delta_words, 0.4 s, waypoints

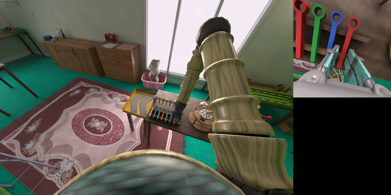R 266 821 499, 0 100 1, 94 0 -35, 28. Base. Head -8 46. Camera 871, 0 72 69, 100 0 0

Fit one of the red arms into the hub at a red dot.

R down 4 away 1 tipaway 0 close 28 B500500500 E501500
